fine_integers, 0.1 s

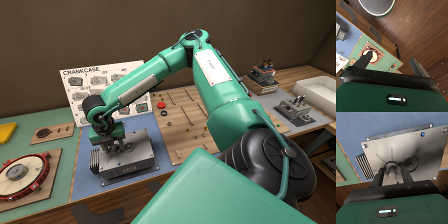R 485 -171 98, 0 -1 -100, -52 -85 1, 48. L 465 317 428, 0 0 -100, 0 100 0, 110. Base. Head -49 42. Camera 110 -62 597, 49 -56 -68, -75 -66 0
48522,-17085,9772,30114,-8483,-24,4775,46522,31681,42827,2,-31393,6,11000,0,0,0,-8493,7391

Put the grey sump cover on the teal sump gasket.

48547,-17105,9698,30176,-8501,37,6275,46466,31666,42822,4,-31405,-2,11000,7,-13,1,-8467,7392
